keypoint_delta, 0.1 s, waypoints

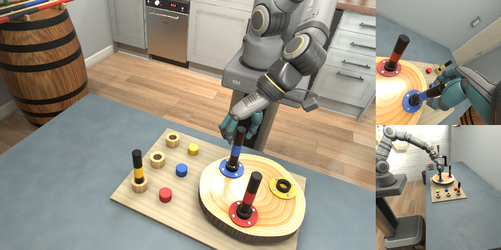R 142 404 446, 1 100 1, -97 1 -24, 33, tips 13 17 104, 20 62 106, 5 63 105. Base. Camera 577, 4 64 76, 100 -6 0

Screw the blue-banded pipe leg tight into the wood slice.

R502501501479500535519499463t500499500i500500500m500500500 B500500500
